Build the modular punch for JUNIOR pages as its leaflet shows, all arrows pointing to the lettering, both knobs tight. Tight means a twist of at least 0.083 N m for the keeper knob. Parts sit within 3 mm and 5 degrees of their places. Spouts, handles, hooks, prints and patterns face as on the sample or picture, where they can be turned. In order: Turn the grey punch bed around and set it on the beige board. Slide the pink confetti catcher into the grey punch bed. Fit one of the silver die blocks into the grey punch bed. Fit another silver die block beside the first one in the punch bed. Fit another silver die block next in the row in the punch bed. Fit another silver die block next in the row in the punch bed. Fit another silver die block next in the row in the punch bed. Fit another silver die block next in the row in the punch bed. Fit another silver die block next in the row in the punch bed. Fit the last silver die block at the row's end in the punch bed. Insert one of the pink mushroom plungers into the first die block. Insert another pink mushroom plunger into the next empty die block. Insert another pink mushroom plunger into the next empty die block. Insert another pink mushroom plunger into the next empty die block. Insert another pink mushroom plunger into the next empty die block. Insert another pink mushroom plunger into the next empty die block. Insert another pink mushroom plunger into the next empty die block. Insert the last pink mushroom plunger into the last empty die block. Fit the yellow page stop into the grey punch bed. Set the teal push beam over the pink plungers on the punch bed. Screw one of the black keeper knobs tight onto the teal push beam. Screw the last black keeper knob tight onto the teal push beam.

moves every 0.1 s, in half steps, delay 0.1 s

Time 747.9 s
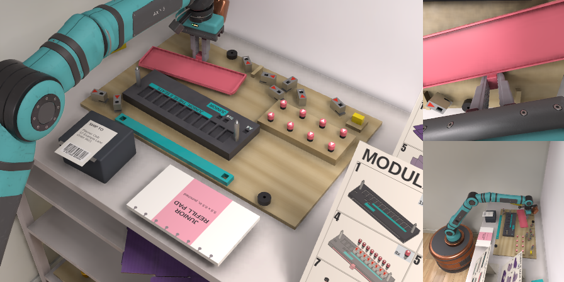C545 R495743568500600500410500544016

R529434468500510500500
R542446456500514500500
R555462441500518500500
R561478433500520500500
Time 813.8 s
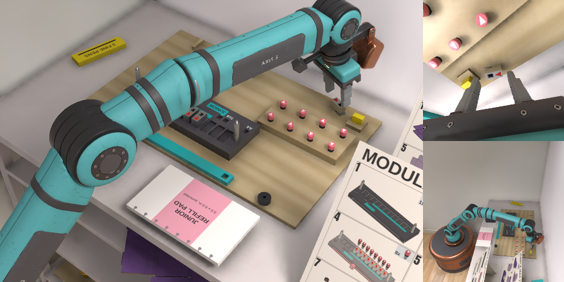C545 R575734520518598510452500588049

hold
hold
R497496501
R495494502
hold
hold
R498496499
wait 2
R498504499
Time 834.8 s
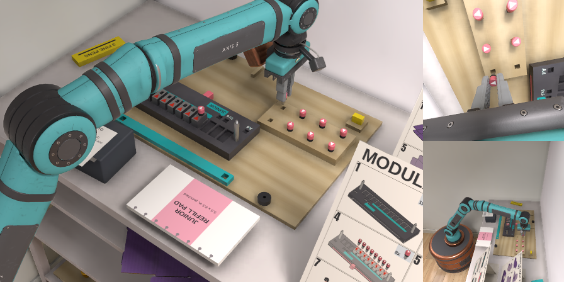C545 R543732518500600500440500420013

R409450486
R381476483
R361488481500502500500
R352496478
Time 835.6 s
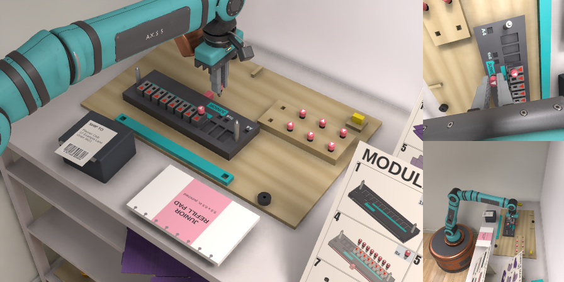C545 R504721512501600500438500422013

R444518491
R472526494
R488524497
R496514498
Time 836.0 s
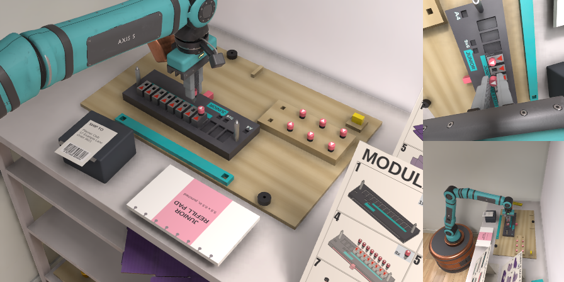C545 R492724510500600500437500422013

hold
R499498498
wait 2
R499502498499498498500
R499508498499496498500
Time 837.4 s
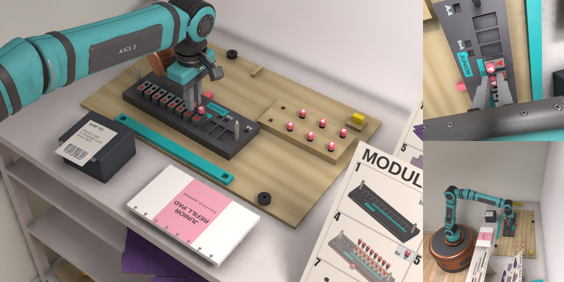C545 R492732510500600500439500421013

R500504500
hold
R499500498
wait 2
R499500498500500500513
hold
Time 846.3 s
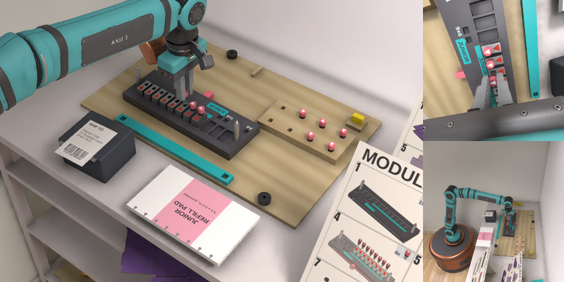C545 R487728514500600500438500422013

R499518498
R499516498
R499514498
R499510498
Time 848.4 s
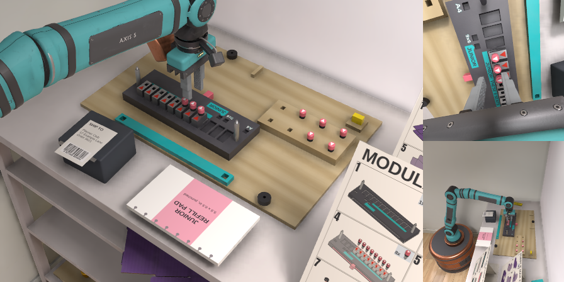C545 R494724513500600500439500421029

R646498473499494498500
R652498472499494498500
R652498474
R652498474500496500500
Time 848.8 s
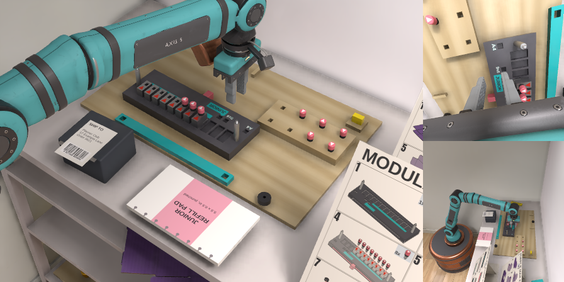C545 R516724510500600500441500419029

R650498476500494497500
R649500475500494497500
R633512478
R610528481499496498500
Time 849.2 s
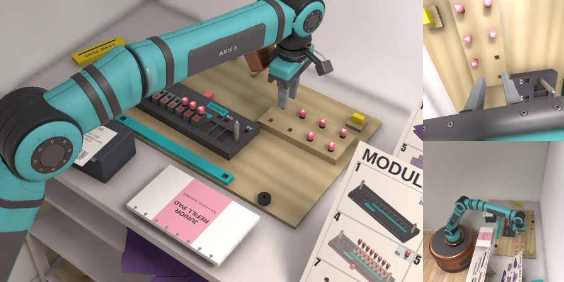C545 R544725505500600500443500418029

R578538486
R545534492
R519522497
R504508499
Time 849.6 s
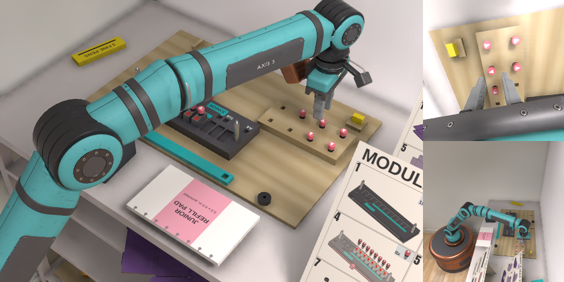C545 R564731502500600500445500416029

hold
R497498499
hold
hold
hold
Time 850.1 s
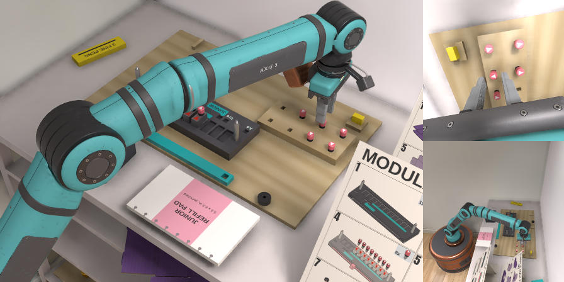C545 R564732502500600500445500416029

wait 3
R496500501
R496506501501500502500
R496514501
R497518499
R497520499
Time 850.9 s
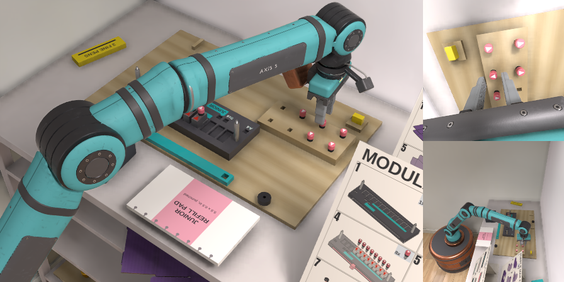C545 R564734502500600500445500416029

R497518499
R497514499
R497508499
hold
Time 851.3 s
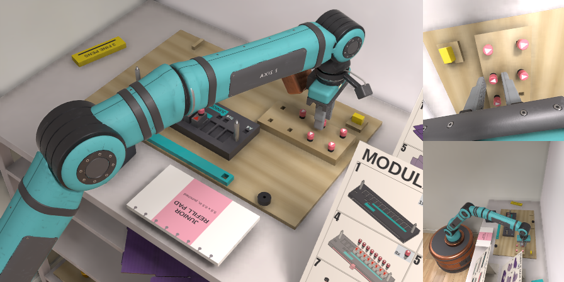C545 R564738502499600500445500416029

R499498498500500500479
hold
hold
hold
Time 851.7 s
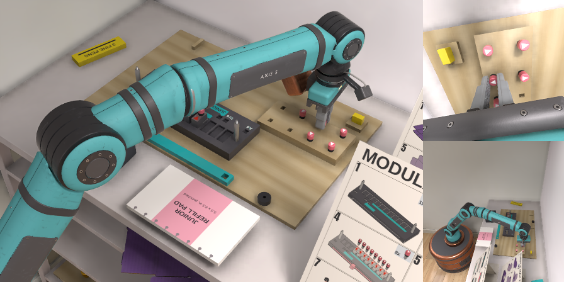C545 R564738502499600500445500416014

hold
R497496499501508497495
R497494499501516497500
hold
R497490500
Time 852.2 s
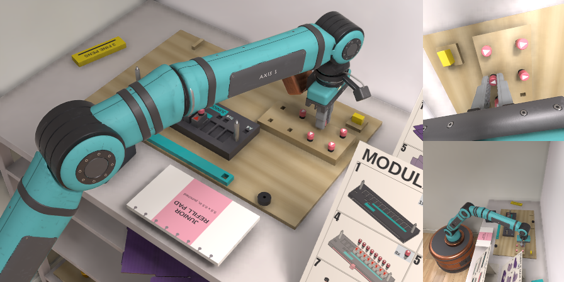C545 R564738502500600500442500419013

R497484500500502500500
R497474500
R497464500
R494454499
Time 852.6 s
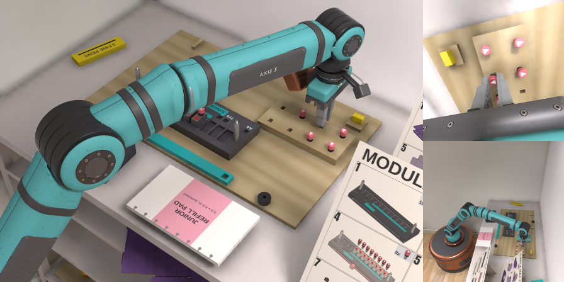C545 R564736502500600500439500421013

R484434502
R466418506
R436428512
R405452518
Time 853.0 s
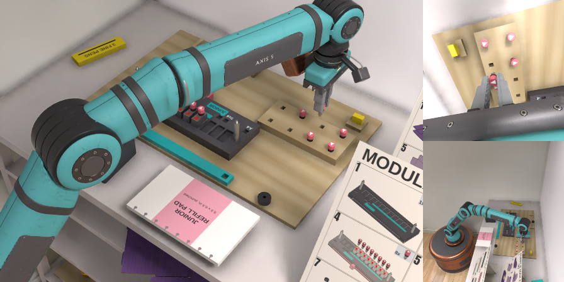C545 R562726502500600500439500421013

R376478522
R357490527500502500500
R348494528
R345496529
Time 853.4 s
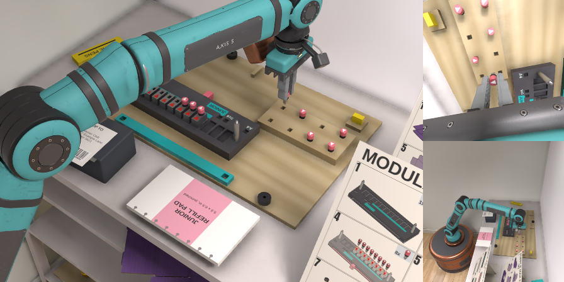C545 R543720506501600500439500421013

R345496530
R345498530501502502500
R345496530
R349496528
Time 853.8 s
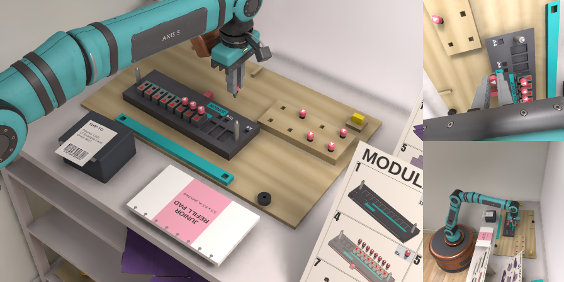C545 R515720512501600500438500421013

R359496525
R378500523
R408508517
R439518510
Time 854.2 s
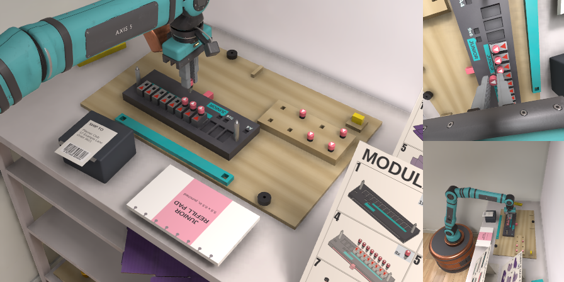C545 R488721517501600500438501422013

R468524505
R487524503
R497514500
R499506498500502500500
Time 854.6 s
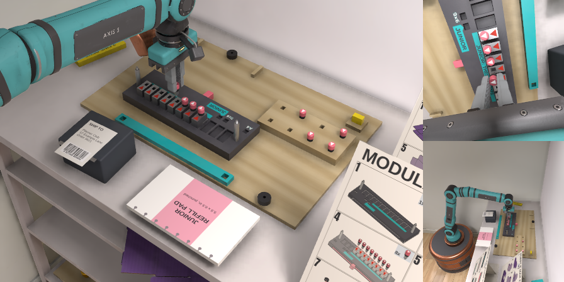C545 R482725518500600500438500422013

hold
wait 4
R500498497
hold
R500498497
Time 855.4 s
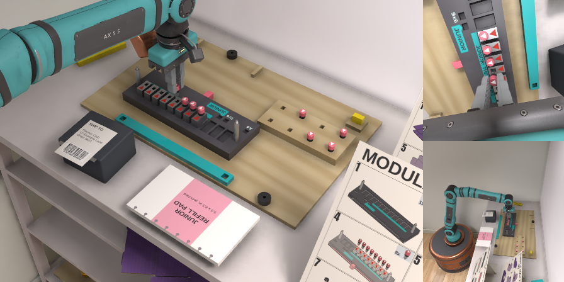C545 R482726518500600500437500422013

hold
hold
R499500498
R499506498
R499510498
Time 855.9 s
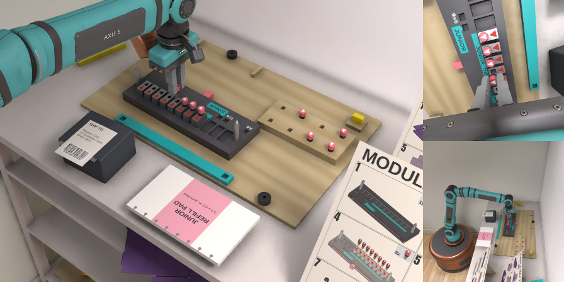C545 R482726518500600500437500422013

R499514498
R499516498
R499518498
R499518498
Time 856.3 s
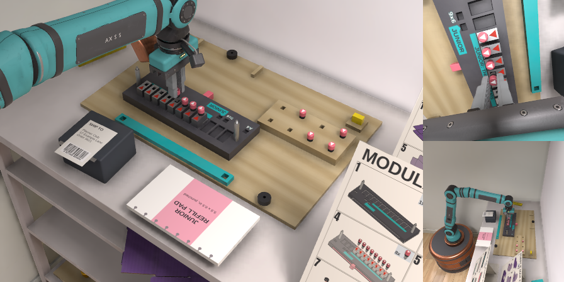C545 R482729518500600500437500422013

R499516498
R499512498
R499508498
hold
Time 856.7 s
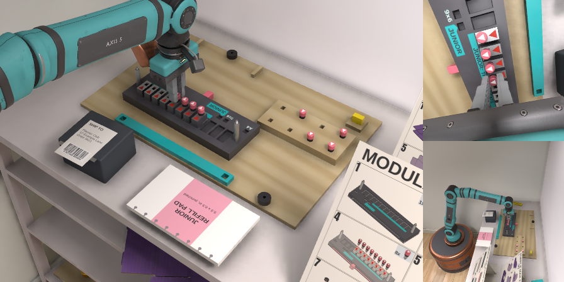C545 R482732518500600500437500422013

hold
R500500500500500500513
hold
hold
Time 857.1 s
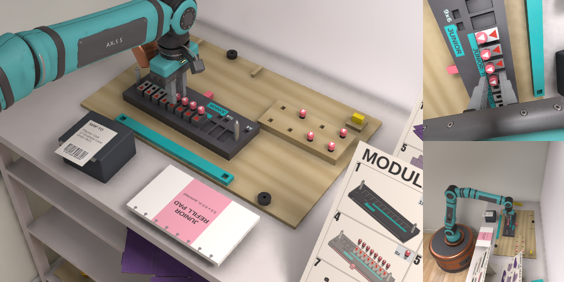C545 R482733518500600500437500422026

hold
hold
R499490498
R499482498
R499468498
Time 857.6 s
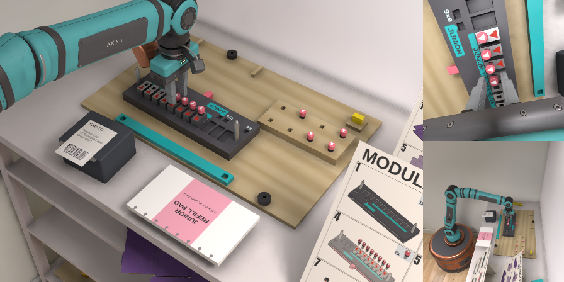C545 R483732518500600500437500422026

R499460498
R509460495500508500500
R524466491500522500503
R551478486500544500500
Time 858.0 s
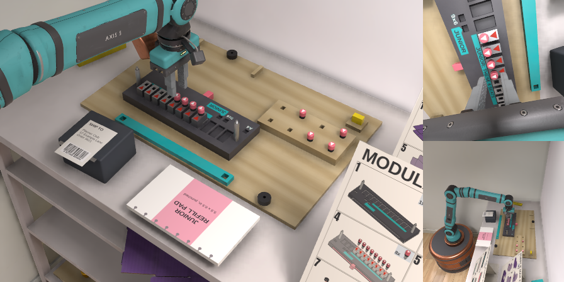C545 R483726518500600500435500424026

R576488480500566500500
R606496471500588500500
R625498465500604500500
R634498461500614500500
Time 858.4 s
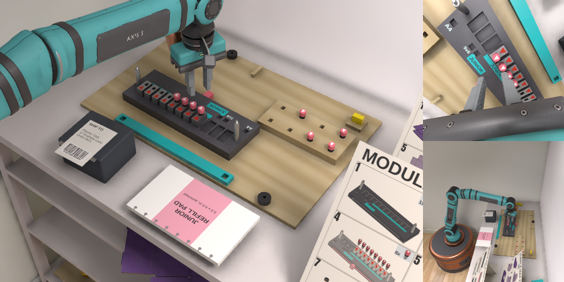C545 R498724514500600500409500458029

R637498462500616500500
R638498462500616498500
R637498463498616498500
R637498462498618498500
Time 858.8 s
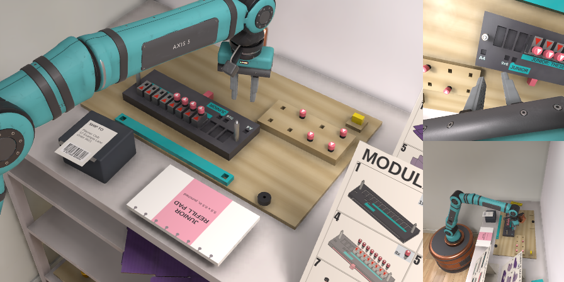C545 R523724508499600501404499529029

R637498464499618498500
R637498462499618498500
R636498463499616499500
R633502464498612499500
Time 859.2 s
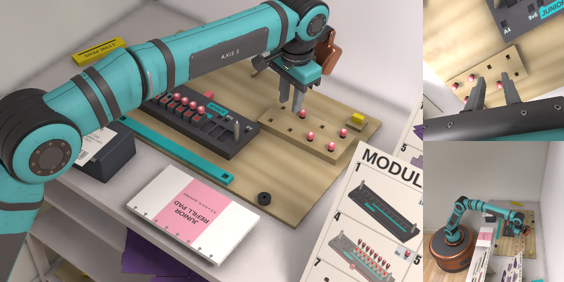C545 R548724501499600500448499586029

R625508467499606497500
R604522471501590498500
R579534479500570498500
R548536487500544498500
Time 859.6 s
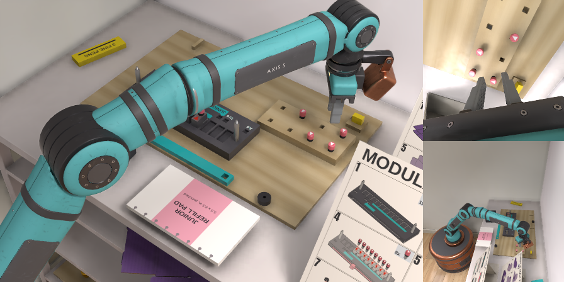C545 R568726496500600500503500600029

R523528493498524498500
R507514496
R500504498500502500500
hold
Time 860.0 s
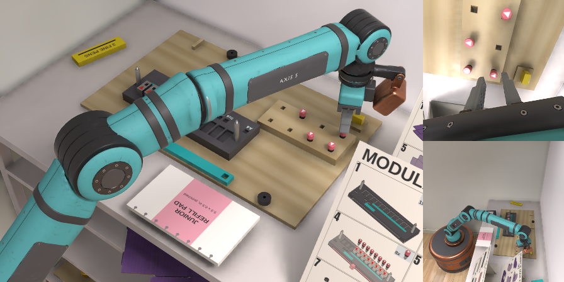C545 R575732494500600500524500597029

hold
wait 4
R496496501
hold
hold
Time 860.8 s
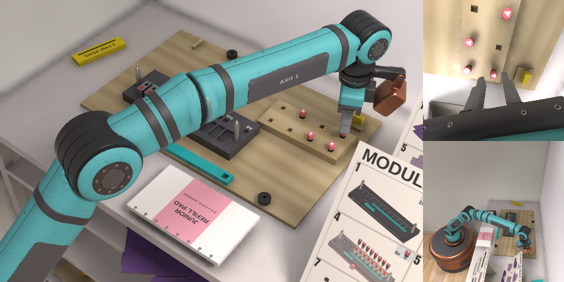C545 R575732494500600500523500597029

hold
R498502499
R498508499
R498514499
R498518499
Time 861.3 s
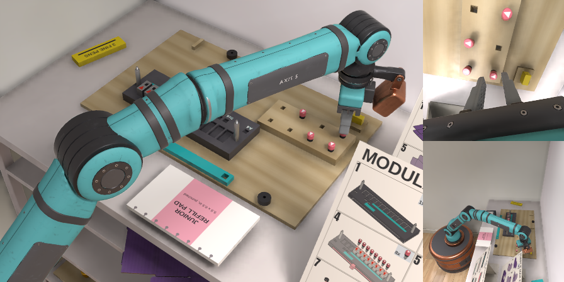C545 R575733494500600500523500597029

R498520500
R498518500
R498514500
R498508499
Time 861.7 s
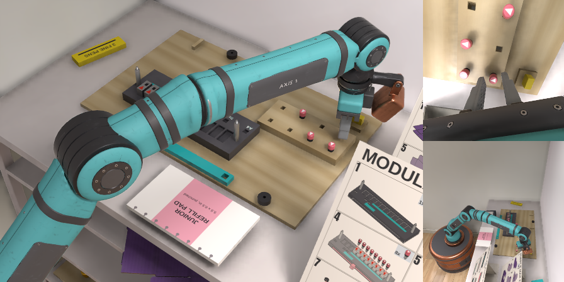C545 R575737494500600500523500597029

hold
R498498499500500500479
hold
hold
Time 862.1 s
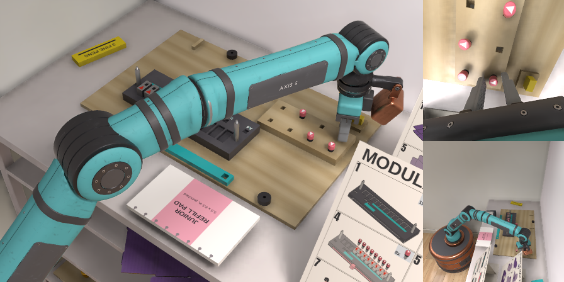C545 R575738494500600500523500597021

hold
R498496500500504498500
R498496499500520498495
R498494499500534500500
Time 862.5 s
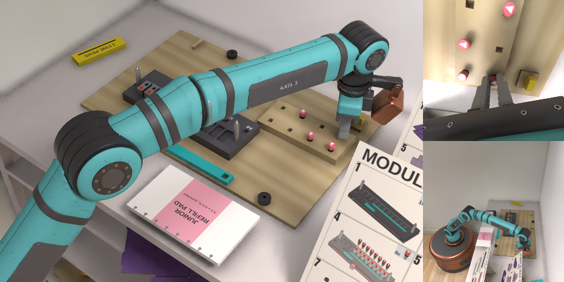C545 R575738494500600500525500597014

R498492499500530500500
R498490501
R496484502
R497476499500502500500
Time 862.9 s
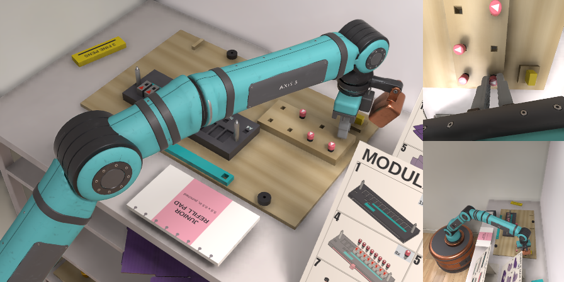C545 R575738494500600500539500592014

R497466499
R496454500500498500500
R484434503500488500500
R466420508500472500500
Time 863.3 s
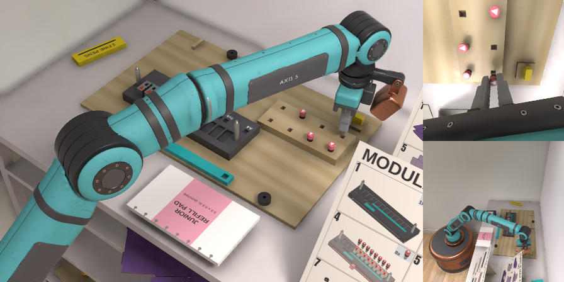C545 R574732494500600500539500592014

R436428518500444500500
R408452526500418500500
R384476532500398500500
R373488534502386500500
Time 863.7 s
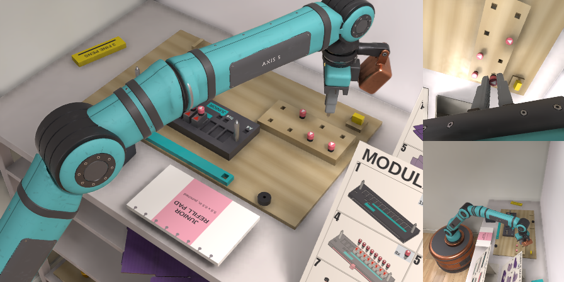C545 R565722497500600500511500599014

R368494535502382500500
R368496536502380500500
R366496538500380500500
R369496537500378500500
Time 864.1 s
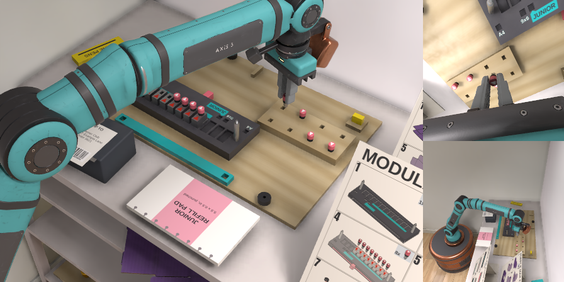C545 R540721504500600500435500576014

R366496538500378500500
R367496537501380502500
R366496537501380502500
R369496537500380502500
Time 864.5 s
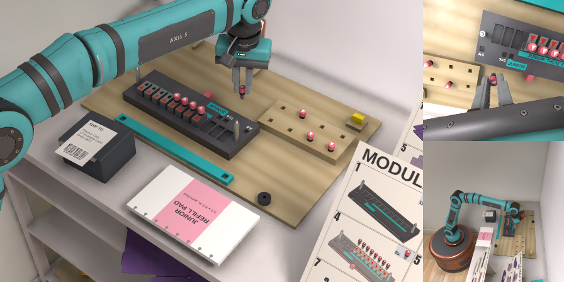C545 R516720511501600500401501511014

R369496536500380502500
R368496536500380502500
R373498535499386502500
R384498532500396500500
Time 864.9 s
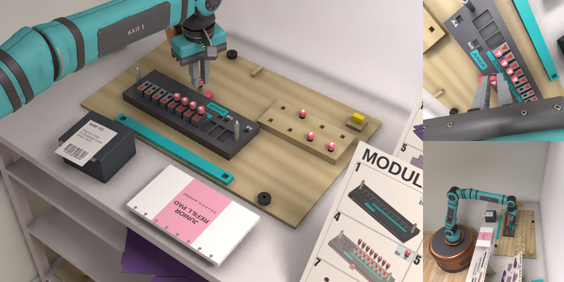C545 R496721517500600500415500448014

R414508525501420501500
R441518517501446502500
R472526508501472502500
R488524502
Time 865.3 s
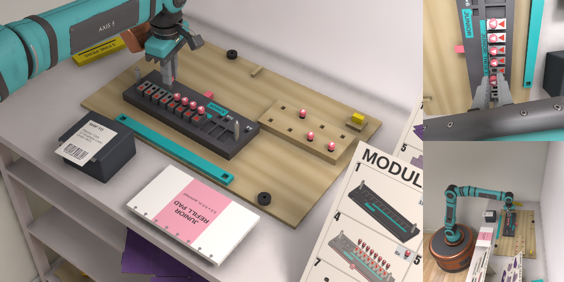C545 R479722521500600500453500412014

R497514499500498500500
hold
R499500498
hold
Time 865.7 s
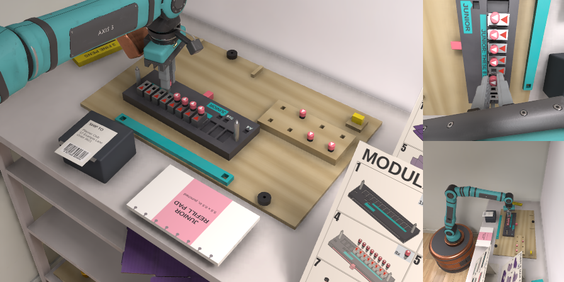C545 R477726522500600500458500409014

hold
hold
hold
R501498497
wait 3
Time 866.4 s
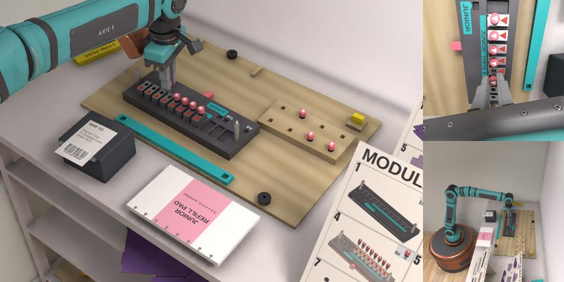C545 R478726522500600500458500409014

R499500498500498500500
R498506496
R498510496
R499514498
R499516498
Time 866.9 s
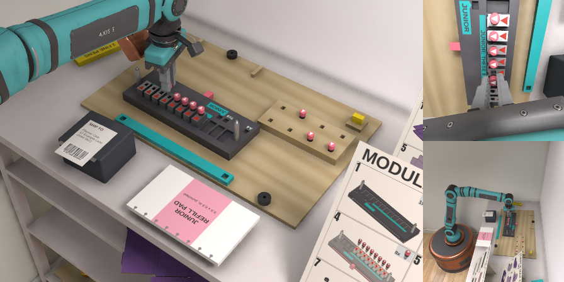C545 R478727522500600500458500409014

R500518500
R499518498
R497516499
R497512499
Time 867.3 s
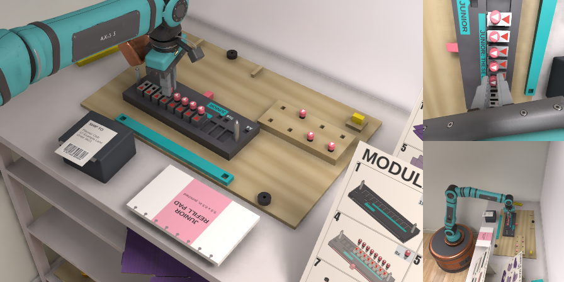C545 R478731522500600500459500409014

R497508499
R499504498
hold
hold
R499500498500500500513
